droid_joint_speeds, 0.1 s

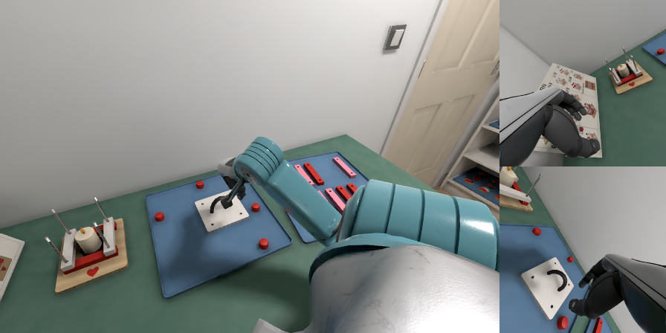R joints 0 32 23 136 14 -96 17, 394 -456 125, 3 -24 -97, 92 -37 12, 15, tips 15 25 124, 15 68 125, 6 43 75. L joints 74 24 -57 119 42 -106 61, 483 69 225, 0 0 -100, -99 16 0, 50, tips 15 -14 124, 21 -79 125, 4 -79 125. Torso joints 290. Base. Head -59 37. Camera 119 -74 559, 41 -68 -60, -86 -52 0

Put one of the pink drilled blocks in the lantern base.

[-0.18, -0.19, 0.66, -0.18, -0.06, -0.02, 0.24, 0.84, 0.000, 0.000, 0.000, 0.000, 0.000, 0.000, 0.000, 0.000, 0.000, 0.00, 0.00, 0.00, 0.00, 0.00, 0.00, 0.00, 0.48, 0.000, 0.000, 0.000, 0.000, 0.000, 0.000, 0.000, 0.000, 0.000, 0.000, 0.000, 0.000, 0.00, 0.00, 0.00]
